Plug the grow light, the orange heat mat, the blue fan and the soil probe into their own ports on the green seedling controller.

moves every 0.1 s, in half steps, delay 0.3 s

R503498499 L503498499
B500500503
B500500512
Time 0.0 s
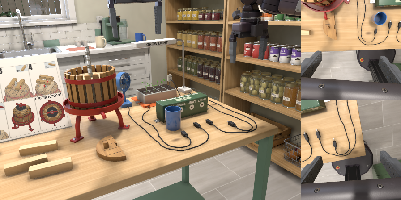C520 R583547462500600500595500532110e648513401 L490517421500600500595500532110e482415354

B500500525
B500500537
B500500547
B500500556
B500500563
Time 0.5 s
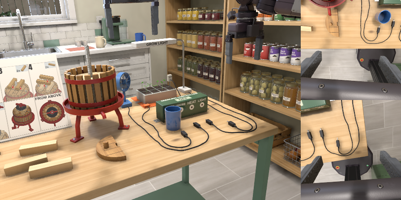C520 R578547461500600500593500537110e646513403 L487517415500600500593500536110e482415349

B500500569
B500500573
B500500575
B500500575
B500500573
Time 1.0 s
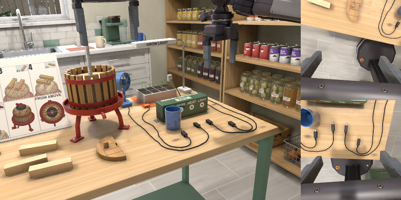C520 R553547449500600500582500557110e634513409 L477517383500600500582500557110e487415321

B500500568
B500500562
B500500555
R504500501 B500500545
B500500534
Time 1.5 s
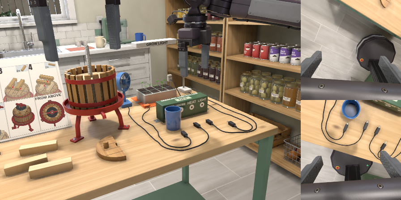C520 R532547431500600500565500576110e618513413 L474517348500600500565500576110e502415287

B500500523
B500500511
hold
hold
R501506515500506500493 B500500500
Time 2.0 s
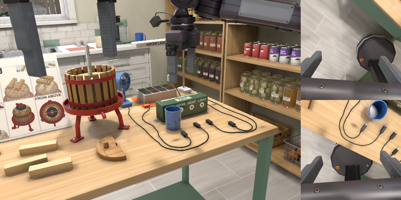C520 R520547417500600500552500586110e609513413 L477517326500600500552500586110e514415270

R499514532500514500486
R495528552500520500500
R491540567500526500478
R490550576499532502500
R490556576499536502479
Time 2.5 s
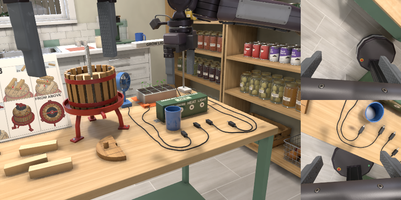C520 R520550422500600500558500582110e609513414 L477517326500600500552500586110e514415270

R492564572502536501500
R494568562502534501493
R497570548501532503500
R499566532499528502500
R501552515500518500500
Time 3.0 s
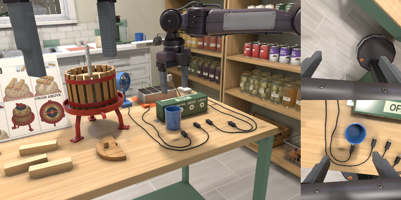C520 R517566442501600500580500560075e605512418 L477517326500600500552500586110e514415270

R502532507502510501500
R502514501
R503504499
hold
hold
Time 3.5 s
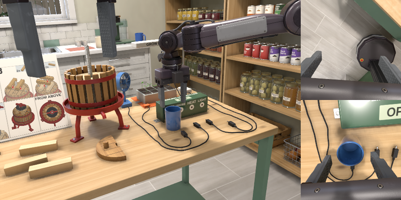C520 R516580448500600500590500544074e600510419 L477517326500600500552500586110e514415270

hold
hold
R504498501
R506496502
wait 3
R501516498
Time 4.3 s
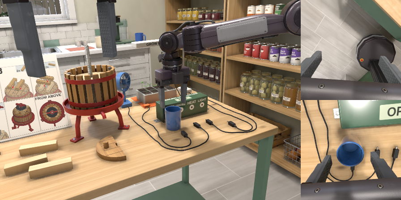C520 R516580448500600500590500544074e601510419 L477517326500600500552500586110e514415270

R501534498
R501546498
R501550498
R502540501
R504524501
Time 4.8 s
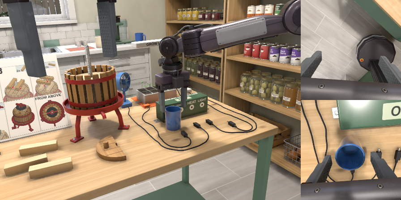C520 R516584448500600500590500544074e600510419 L477517326500600500552500586110e514415270

R504510501
hold
R502498501
R503498499500500500497
hold
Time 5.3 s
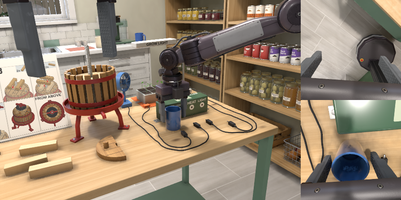C520 R516593448500600500590500544074e597509419 L477517326500600500552500586110e514415270

R502498501
hold
R502498501499500502497
hold
R504498500500500500497
hold
R504498501500500500497
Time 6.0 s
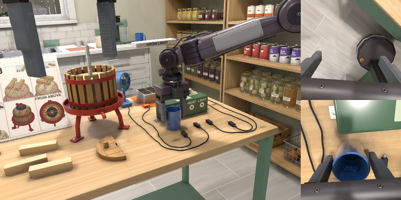C520 R515593448500600500590500544068e597509419 L477517326500600500552500586110e514415270

hold
R502498501500500500497
hold
R502500501500500500497
hold
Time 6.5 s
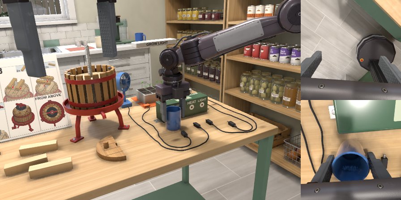C520 R516593448500600500590500544062e597509419 L477517326500600500552500586110e514415270

R504500501500500500497
hold
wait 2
R498498499
R490498498
R478498496
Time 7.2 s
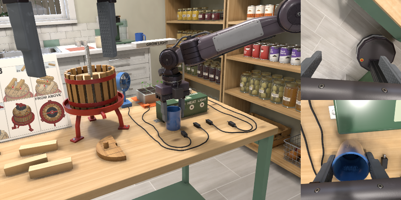C520 R516593448500600500590500544057e596509419 L477517326500600500552500586110e514415270

R471498493
R469498492
R472498496
R480498497
R488498498499500502513
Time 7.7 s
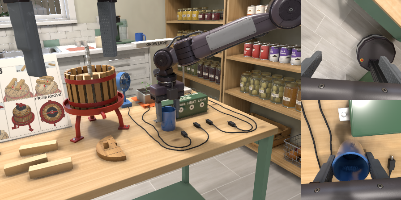C520 R511593447500600500590500544057e591506420 L477517326500600500552500586110e514415270

hold
hold
hold
hold
hold
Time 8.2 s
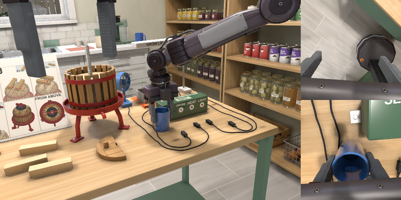C520 R505593446500600500590500544065e585502421 L477517326500600500552500586110e514415270

R504478500
R504458500
R506438502
R513430501500500500493
R539444500
R568468502500500500485
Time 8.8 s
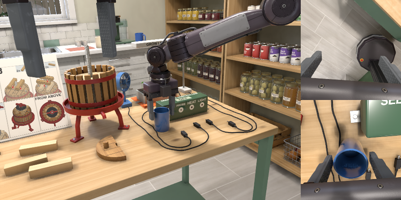C520 R505589446500600500590500544070e588504420 L477517326500600500552500586110e514415270

R591492503500502500500
R604506503501504498486
R608514503499504497500
R606516504498506499492
R606516504500508500500
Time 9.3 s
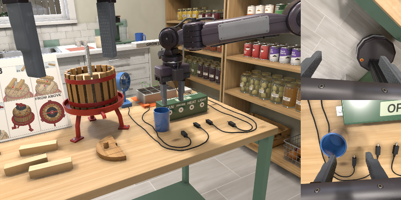C520 R518577446499600500590501543055e604512417 L477517326500600500552500586110e514415270

R604514501500508500492
R606516502500506500500
R604518503501506498492
R589528502501506498500
R570536501500504500500
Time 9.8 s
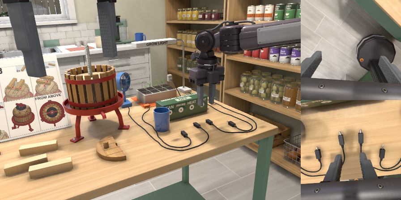C520 R547581447499600500593501538032e629515409 L477517326500600500552500586110e514415270

R540538500
R515532501500502500500
R504518501
R502506501
hold
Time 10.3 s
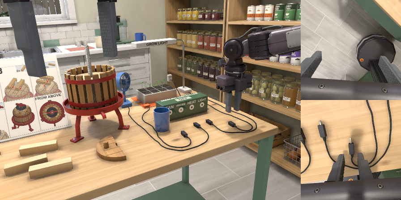C520 R568589447500600500594500534024e642512399 L477517326500600500552500586110e514415270

hold
R504514500
R503530497
R503538497
R503538499
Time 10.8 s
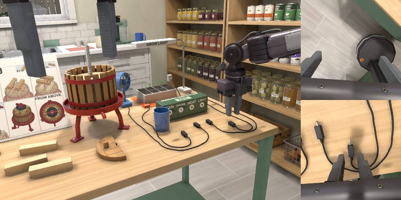C520 R568592447500600500594500533024e641512399 L477517326500600500552500586110e514415270

R502530501
R502518501
hold
hold
R502500501500500500476
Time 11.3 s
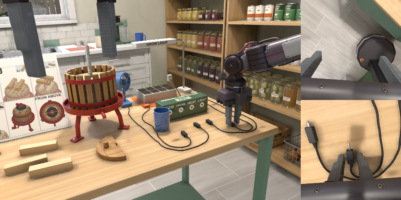C520 R568601447500600500594500533024e638513399 L477517326500600500552500586110e514415270

hold
hold
hold
hold
hold
hold
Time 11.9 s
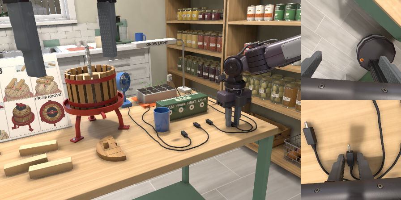C520 R568602447500600500594500533023e638513400 L477517326500600500552500586110e514415270

hold
R502480501
R497462501
R477456504500496500500
R454460508500494500500
R426476515500494500500
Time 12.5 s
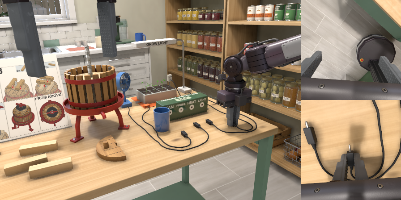C520 R568600447500600500594500533012e638513399 L477517326500600500552500586110e514415270

R406496517500492500500
R396504520500492500500
R398504521499492502500
R412502524499492502500
R430500531499494502500
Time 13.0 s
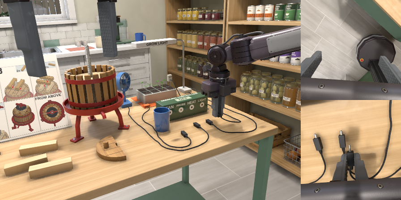C520 R555593449500600500593500537012e629515408 L477517326500600500552500586110e514415270

R456500530
R479498526
R494498515502498501500
hold
R502498501500500500500
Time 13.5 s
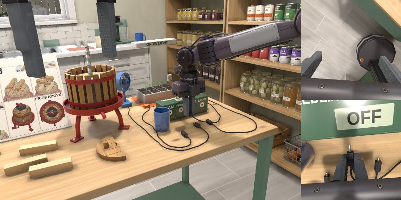C520 R530594457500600500590500543012e607512418 L477517326500600500552500586110e514415270

hold
hold
R500498504
R498498512
R497498514
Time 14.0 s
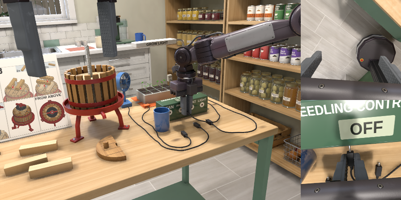C520 R529594459500600500590500544012e606512419 L477517326500600500552500586110e514415270

R497498514
R497498514
R496496516501500503500
R498496512503500503500
hold
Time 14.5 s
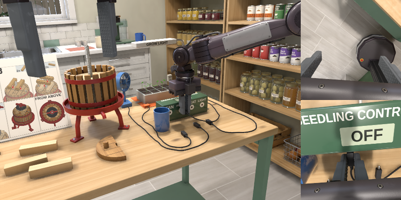C520 R528594461500600500590500544012e604511420 L477517326500600500552500586110e514415270

R500496504
hold
R500496506
R498496512
R493498519
R491498524504502501500
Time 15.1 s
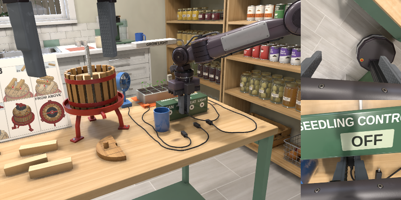C520 R527594462500600500590500544012e603511421 L477517326500600500552500586110e514415270

R490498526506500502500
R492498521505500504500
hold
R498498510501500503500
R502498501499500502500
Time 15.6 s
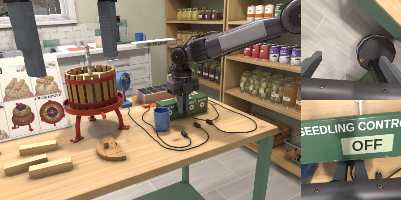C520 R527594464501600500590499544012e601510423 L477517325500600500552500586110e514415270

R504498500
hold
R504498500
hold
R504498500500500500512
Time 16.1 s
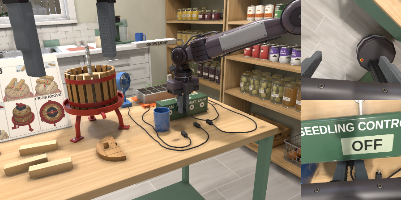C520 R526594464500600500590500544012e602510422 L477517326500600500552500586110e514415270

hold
hold
hold
hold
R502498501
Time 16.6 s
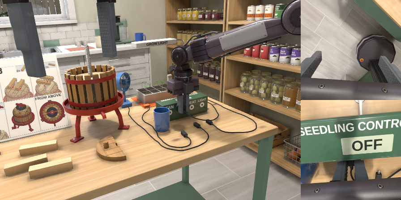C520 R527594464500600500590500544014e602510422 L477517326500600500552500586110e514415270

hold
hold
hold
R503482499500502500500
R503466493500504500500
R499464470500506500500
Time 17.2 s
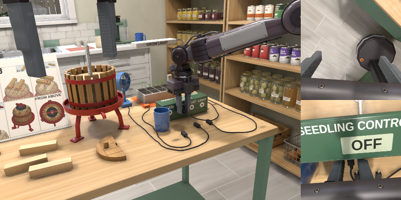C520 R527594464500600500590500544024e602510422 L477517326500600500552500586110e514415270

R497474441500508500500
R496486415500510500500
R493496401500510500500
R493506401500508500500
R495512412500508500500
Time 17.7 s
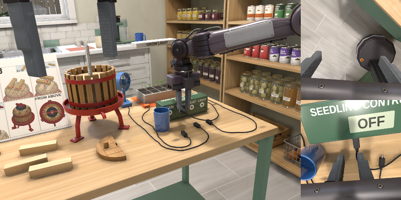C520 R526587455500600500592500539024e606512418 L477517326500600500552500586110e514415270

R499520442500506500500
R500522472
R502514490
hold
hold
